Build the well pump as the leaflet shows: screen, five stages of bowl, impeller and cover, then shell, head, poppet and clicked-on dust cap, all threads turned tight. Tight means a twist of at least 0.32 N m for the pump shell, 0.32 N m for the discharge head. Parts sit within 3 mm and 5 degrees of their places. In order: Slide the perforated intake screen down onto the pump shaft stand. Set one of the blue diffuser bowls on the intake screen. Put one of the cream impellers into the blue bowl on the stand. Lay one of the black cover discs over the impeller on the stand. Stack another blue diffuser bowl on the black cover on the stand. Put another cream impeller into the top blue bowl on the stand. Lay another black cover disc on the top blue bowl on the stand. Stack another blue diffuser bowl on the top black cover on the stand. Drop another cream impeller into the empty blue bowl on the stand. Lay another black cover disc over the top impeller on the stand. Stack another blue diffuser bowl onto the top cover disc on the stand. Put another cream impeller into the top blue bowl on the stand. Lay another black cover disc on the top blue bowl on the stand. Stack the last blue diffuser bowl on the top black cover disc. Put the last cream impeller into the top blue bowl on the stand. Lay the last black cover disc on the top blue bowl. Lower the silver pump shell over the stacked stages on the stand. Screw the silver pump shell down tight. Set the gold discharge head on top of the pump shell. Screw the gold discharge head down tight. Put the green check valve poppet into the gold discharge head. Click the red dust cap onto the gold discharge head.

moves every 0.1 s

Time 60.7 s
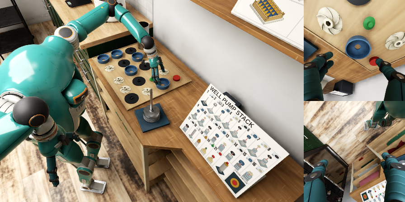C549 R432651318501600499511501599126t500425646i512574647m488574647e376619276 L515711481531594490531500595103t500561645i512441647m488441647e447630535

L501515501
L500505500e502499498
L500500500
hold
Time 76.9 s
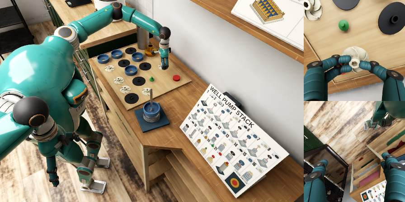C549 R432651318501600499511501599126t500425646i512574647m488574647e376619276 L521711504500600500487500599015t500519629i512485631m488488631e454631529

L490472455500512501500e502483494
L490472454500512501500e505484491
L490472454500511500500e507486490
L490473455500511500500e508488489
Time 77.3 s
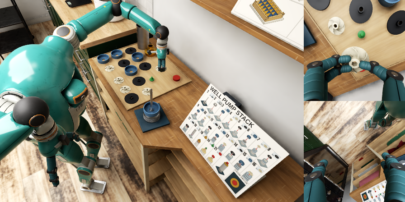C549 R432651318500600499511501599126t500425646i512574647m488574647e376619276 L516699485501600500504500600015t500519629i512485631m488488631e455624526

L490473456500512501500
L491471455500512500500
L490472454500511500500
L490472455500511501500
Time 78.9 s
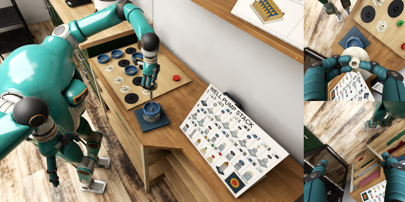C549 R432651318501600499511501599126t500425646i512574647m488574647e376619276 L501670418500600500546500589015t500519629i512485631m488488631e472611487

L500500500
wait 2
L500504499499500500500
L500508499498499499500
L501510500498499499500
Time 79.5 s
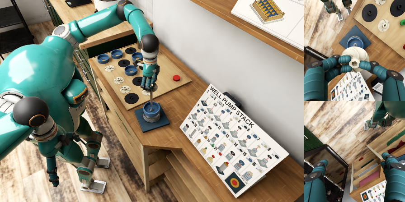C549 R432651318501600499511501599126t500425646i512574647m488574647e376619276 L501672417501600498546501589015t500519629i512485631m488488631e472612487

L501509501
L500509500
L500508499
L500507499
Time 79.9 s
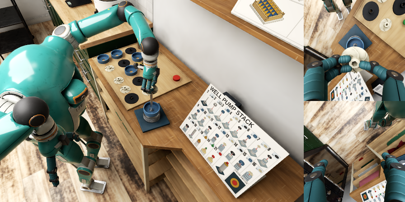C549 R432651318501600499511501599126t500425646i512574647m488574647e376619276 L501676417501600498546502589015t500519629i512485631m488488631e472613488

L500506500
hold
hold
hold
L500501500t500498500i500503498
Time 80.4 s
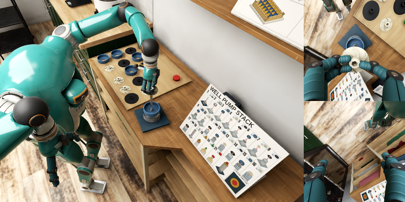C549 R432651318501600499511501599126t500425646i512574647m488574647e376619276 L501677417501600498546502589015t500519629i512485631m488488631e473614488

hold
hold
hold
L499505500499500499500
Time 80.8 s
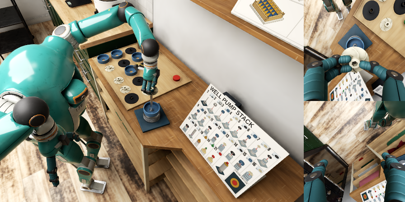C549 R432651318501600499511501599126t500425646i512574647m488574647e376619276 L501677417501600498546502589015t500519630i512485630m488488631e473614488

L499511500499500498500
L499516501498500495500
L499518500496500491500t500497499i500503499
L499518501495500490500t500496499
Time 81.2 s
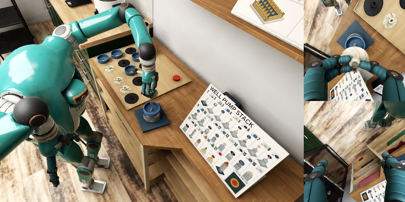C549 R432651318501600499511501599126t500425646i512574647m488574647e376619276 L501683417508599494546501589015t500519630i512485630m488488631e472616491

L499517500494500490500m500502499
L499518500495500490500
L499518500495500490500
L499520500495500490500e498506510
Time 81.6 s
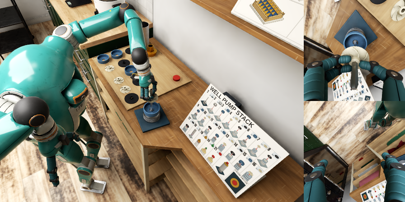C549 R432651318501600499511501599126t500425646i512574647m488574647e376619276 L501691417523596486546502589015t500519630i512485630m488489630e472619496

L499521500495500491500
L499524500
L499527500499500498500
L499529500
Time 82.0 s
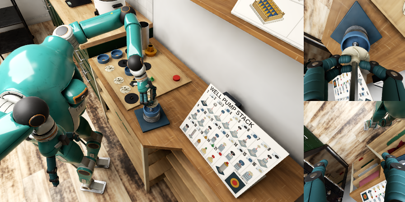C549 R432651318501600499511501599126t500425646i512574647m488574647e376619276 L501699417530594482546502589015t500519630i512485630m488489630e472624498

L499527500
L500521500
L500515500
L500508500e501502497
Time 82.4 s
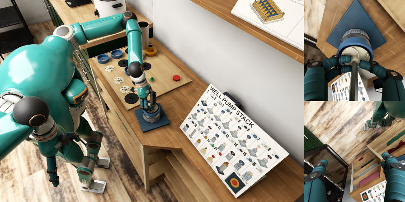C549 R432651318501600499511501599126t500425646i512574647m488574647e376619276 L501710417531593482546502589014t500519630i512485630m488489630e473630497

L500503500t500496497m500501500
L500501500
Lt500497498m500499501
hold
Lt500496498m500501499
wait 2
Lt500498499i500501500
Lt500501500i500501500m500499501
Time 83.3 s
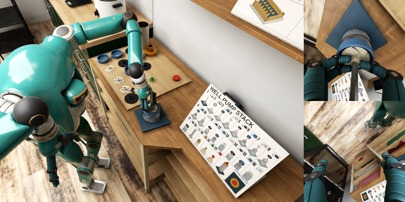C549 R432651318501600499511501599126t500425646i512574647m488574647e376619276 L501710417531593482546502589014t500519630i512486630m488489630e473630497

Lt500502500i500498500m500498501
Lt500503500i500497500m500496501
Lt500504500i500495500m500495500
Lt500506500i500493500m500489500
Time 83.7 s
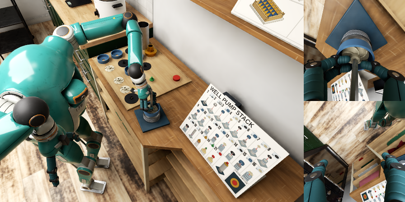C549 R432651318501600499511501599126t500425646i512574647m488574647e376619276 L501711417531593482546502589020t500522630i512483630m488486631e473630497

Lt500503500
Li500496501
hold
L500500500
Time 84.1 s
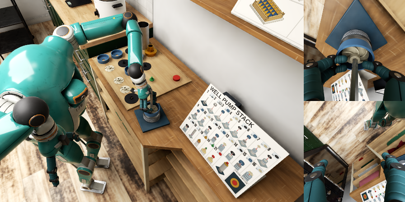C549 R432651318501600499511501599126t500425646i512574647m488574647e376619276 L501711417531593482546502589031t500525630i512477631m488477631e473630497

L500497500
L500492501t500499500
L501487501
L500484501
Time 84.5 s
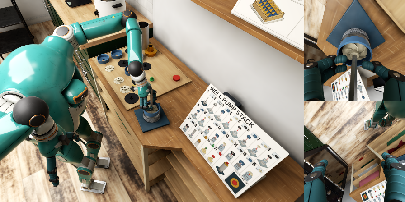C549 R432651318501600499511501599126t500425646i512574647m488574647e376619276 L501707417531593482546502589030t500524630i512477631m488477631e473628498

L500486500
L500492500
hold
hold
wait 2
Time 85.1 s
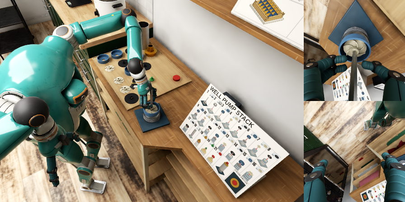C549 R432651318501600499511501599126t500425646i512574647m488574647e376619276 L501704417531593482546502589030t500524630i512477631m488477631e472626498

L493499504t500502500i500498500m500499500
L485497508
L473495516e492492516
L465495525500498501500e487490524
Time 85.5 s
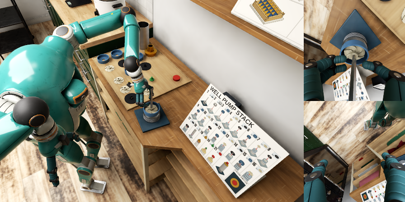C549 R432651318501600499511501599126t500425646i512574647m488574647e376619276 L497703420531593482546502589033t500526630i512476631m488476631e471624502

L468497537501496502500e482492532
L478499546502493503500e477493536
L489505552502491505500e473496539
L498505555502490506500e469497538
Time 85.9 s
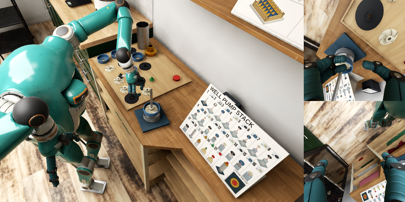C549 R432651318501600499511500599126t500425646i512574647m488574647e376619276 L485702440529595486538502593033t500526630i512475631m488476631e461621518

L501507556502490506500e468498535
L502506555502489505500e467497532
L501507555502489506500
L502506556502489506500
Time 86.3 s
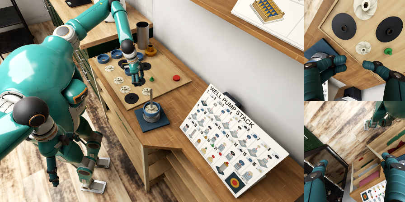C549 R432651318501600499511500599126t500425646i512574647m488574647e376619276 L486705464522597493522502597033t500526630i512475631m488476631e447621532

L502507556502490506500
L502506555502490505500
L502506555501489505500
L502507556501489505500
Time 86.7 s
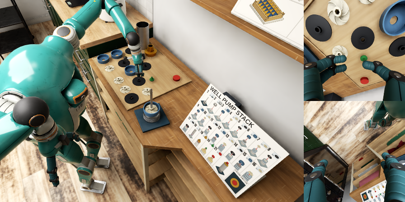C549 R432651318501600499511501599126t500425646i512574647m488574647e376619276 L487708488515599498507501600033t500526630i512475631m488476631e434621541

L502506557501489506500
L501506556500489506500
L502506555500490505500
L502508555500490505500
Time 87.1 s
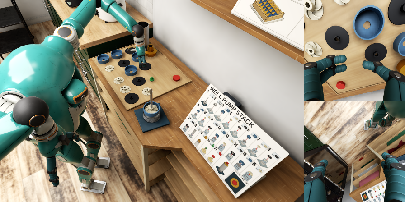C549 R432651318501600499511501599126t500425646i512574647m488574647e376619276 L488710512507600500491501600033t500526630i512475631m488476631e425620545

L501512552500490505500
L501517547500491505500e503503499
L501522530500494503500e508504498
L502522512
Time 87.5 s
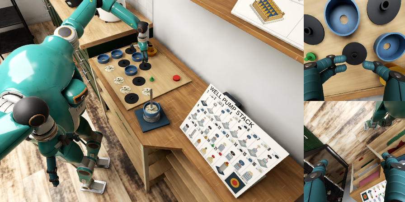C549 R432651318501600499511501599126t500425646i512574647m488574647e376619276 L488716530500600500479500598033t500526630i512475631m488476631e425622545

L500515502
hold
L500501499
hold
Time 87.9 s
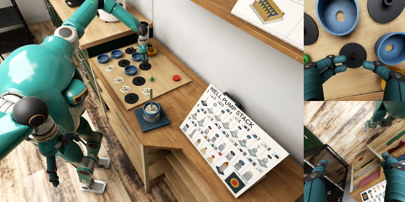C549 R432651318501600499511501599126t500425646i512574647m488574647e376619276 L488721531500600500478500598033t500526630i512475631m488476631e427623545

hold
hold
L502505499
L503510499
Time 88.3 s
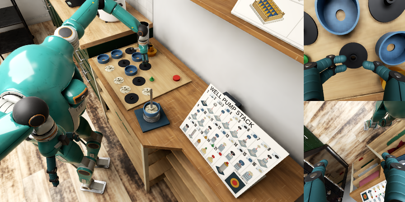C549 R432651318501600499511501599126t500425646i512574647m488574647e376619276 L489723531500600500478500598033t500526630i512475631m488476631e427623545

L504517498
L505520498
L503520499
L501516499
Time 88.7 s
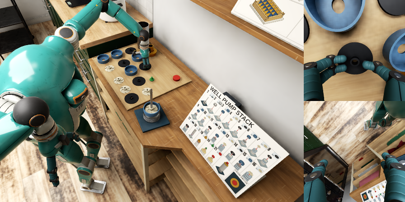C549 R432651318501600499511501599126t500425646i512574647m488574647e376619276 L490731530500600500478500598033t500526630i512475631m488476631e432627544

L500509500
L500503500
hold
hold
Lm500499500
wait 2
Lt500495500i500505500m500505500
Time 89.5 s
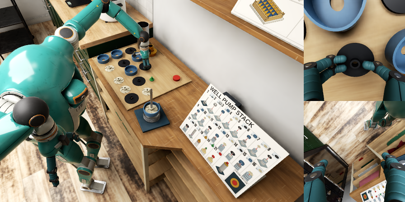C549 R432651318501600499511501599126t500425646i512574647m488574647e376619276 L491732530500600500478500598033t500526629i512475630m488476631e433628543

hold
hold
Lt500497500i500505500m500505500
Li500505500m500505500
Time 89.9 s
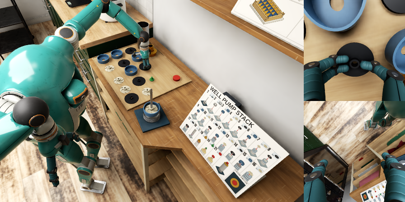C549 R432651318501600499511501599126t500425646i512574647m488574647e376619276 L491732530500600500478500598024t500521629i512480630m488481631e433628543

Lt500498500m500505500
Lt500497500i500505500m500505500
Lt500497500i500504500m500505500
L500501500t500496500i500504500m500505500
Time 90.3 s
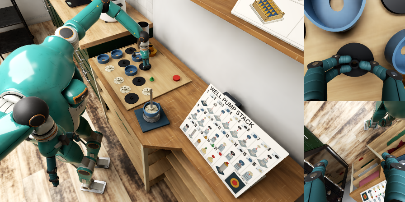C549 R432651318501600499511501599126t500425646i512574647m488574647e376619276 L490732530500600500478500598015t500518629i512486630m488487631e433628543

Lt500501500i500505500m500505500
Lt500500499i500501500m500501500
Lt500497499i500501499m500502499
L500499500t500496498m500500499
L500495500t500495499i500502499m500502499
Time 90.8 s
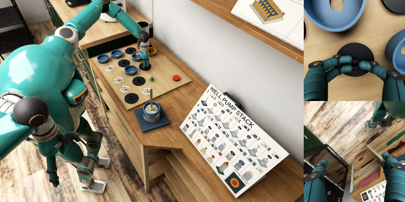C549 R432651318501600499511501599126t500425646i512574647m488574647e376619276 L490732530500600500478500598014t500518629i512487630m488488631e433627543

L500486500
L500478500
L501470494500502500500
L502465484500505500500
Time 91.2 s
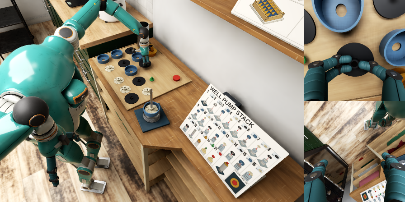C549 R432651318501600499511501599126t500425646i512574647m488574647e376619276 L490723529500600500479500598013t500517629i512486631m488488631e429624544

L503464471500508500500
L504469460500511501500
L505474454500514501500
L505476452500514500500e517493491
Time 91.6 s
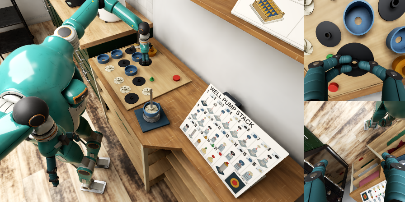C549 R432651318501600499511501599126t500425646i512574647m488574647e376619276 L492710514500600500495500600013t500517629i512486631m488488631e430621543

L505475452500514500500
L505475452500514500500
L505476452500514501500
L505475452500514500500
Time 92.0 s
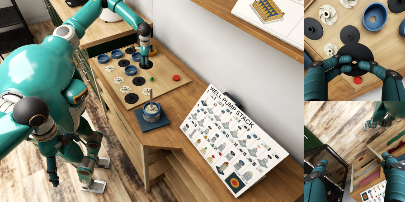C549 R432651318501600499511501599126t500425646i512574647m488574647e376619276 L494699493500600500516500599013t500517629i512486631m488488631e438618538

L505475452500514500500
L505476453500514500500e525491479
L505475452499514500500e525489476
L505475453500514500500
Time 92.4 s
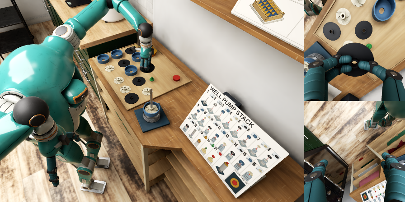C549 R432651318501600499511501599126t500425646i512574647m488574647e376619276 L495688473500600500536500593013t500517629i512486631m488488631e449615529

L505475452500514500500
L505476452500514501500
L505475453499513501500i500504499m500504498
L505476452499513500500
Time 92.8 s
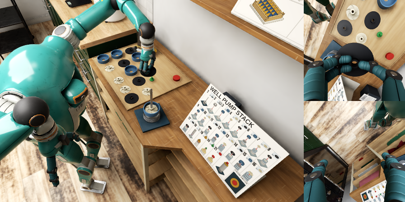C549 R432651318501600499511501599126t500425646i512574647m488574647e376619276 L497678452500600500554500584013t500517629i512486631m488488631e459611516

L505480451500512499500
L505485449500509500500e520491458
L505490450500507500500
L505495453500504500500
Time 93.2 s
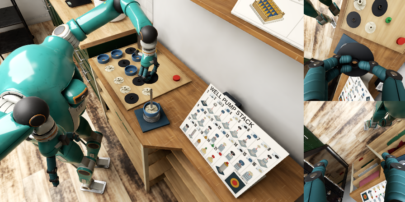C549 R432651318500600499511501599126t500425646i512574647m488574647e376619276 L499671431500600500566500575013t500517629i512487631m488488631e467608498

L504498462
L502501473
L501502485
L501501493
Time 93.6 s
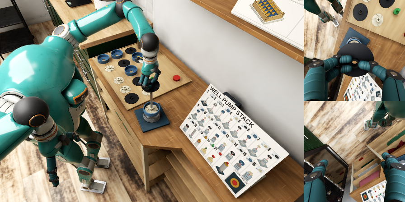C549 R432651318501600499511501599126t500425646i512574647m488574647e376619276 L500671419500600500567500574013t500517629i512487631m488488631e471608487

hold
hold
hold
hold
L501505500498501501500
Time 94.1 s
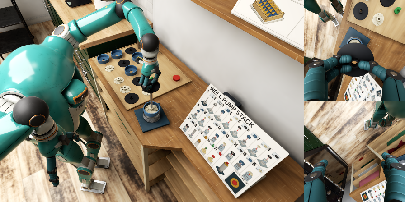C549 R432651318501600499511501599126t500425646i512574647m488574647e376619276 L500671418500600500567500574013t500517629i512487631m488488631e471609486

L501509500497501501500
L501511500497500501500
L501509500
L500509500
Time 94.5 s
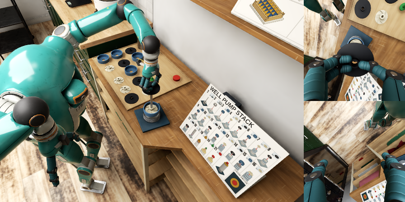C549 R432651318501600499511501599126t500425646i512574647m488574647e376619276 L501674418498600496567504574013t500517629i512487631m488488631e472611488

L500508500
L500509500
L500510500
L499514500498500498500
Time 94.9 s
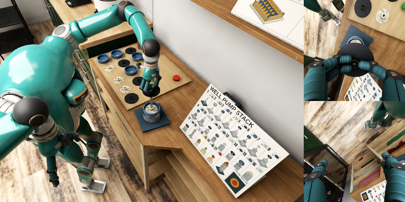C549 R432651318501600499511501599126t500425646i512574647m488574647e376619276 L501679418498600496567504574013t500517629i512487631m488488631e472613488

L499516500496500496500
L500517501494500493500
L500517501493500492500
L499517501492500491500t500498499i500504497
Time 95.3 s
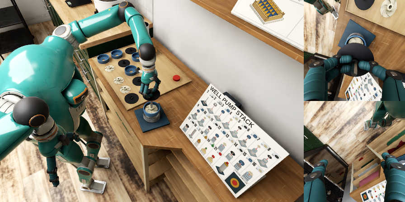C549 R432651318501600499511501599126t500425646i512574647m488574647e376619276 L501686418507599488568504574013t500517629i512487631m488488631e472616494

L499517501492500491500
L500517501492500491500
L500519501493500492500
L500523501494500494500e498509510
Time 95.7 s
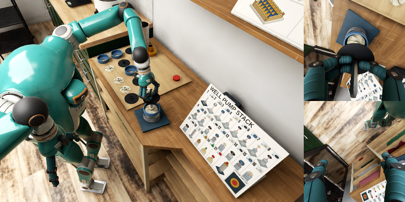C549 R431651318501600499511501599126t500425646i512574647m488574647e376619276 L501692417520595477568503573013t500518629i512487629m488488631e470620501

L500527501496500496500
L501528501498500498500t500497500i500503500
L501528501
L501523501
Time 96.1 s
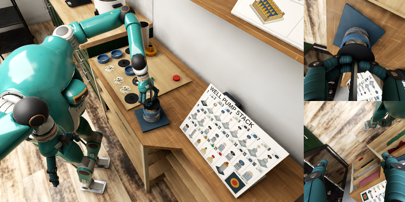C549 R432651318501600499511501599126t500425646i512574647m488574647e376619276 L501704417523594473569504573013t500518629i512487630m488489631e471625502

L500516500
L500508500
L501504500
hold
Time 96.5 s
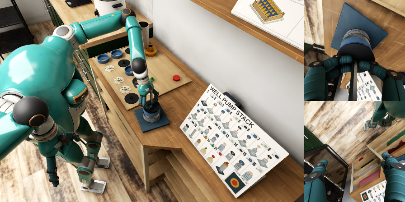C549 R432651318501600499511501599126t500425646i512574647m488574647e376619276 L501708417523594473568504573013t500518630i512487630m488489631e471628501

hold
hold
Lt500499500i500501500m500502499
Lt500501500i500501500m500501500
Lt500502500i500498500m500498500
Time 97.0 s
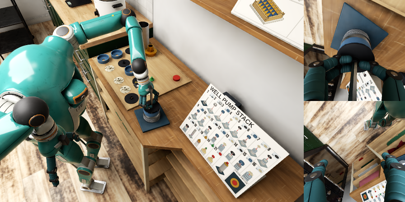C549 R432651318501600499511501599126t500425646i512574647m488574647e376619276 L501708417523594473568504573013t500518630i512487630m488489631e471628501

Lt500503500i500497500m500497500
Lt500504500i500496500m500495500
Lt500506500i500492500m500490500
Lt500503500i500493500
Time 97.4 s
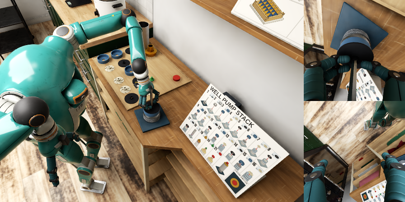C549 R432651318501600499511501599126t500425646i512574647m488574647e376619276 L501708417523594473568504573025t500523630i512482630m488482631e472628501

hold
hold
hold
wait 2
L500498500
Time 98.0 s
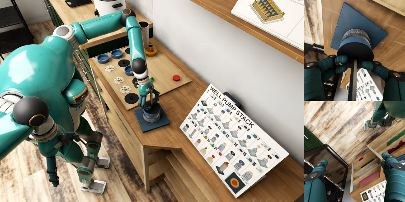C549 R432651318501600499511501599126t500425646i512574647m488574647e376619276 L501708417523594473568504573029t500524630i512478630m488478631e472628501

L500493501
L500487501
L501483501
L501485500
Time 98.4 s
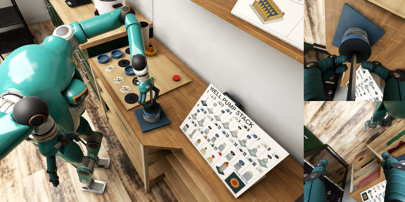C549 R432651318501600499511501599126t500425646i512574647m488574647e376619276 L501703418523594473568504573029t500524630i512478630m488478631e471625502

hold
L500498500
hold
hold
hold
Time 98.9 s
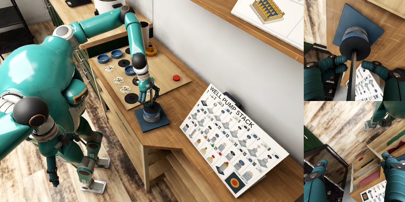C549 R432651318501600499511501599126t500425646i512574647m488574647e376619276 L501701418523594473568504573029t500524630i512478630m488478631e470624502

L494499505t500508501i500492500m500492500
L488498512t500512504i500484509m500484508e493493512
L478496522500499500500t500517512i500481515m500481514
L471494531500498500500t500524514i500478513m500479513
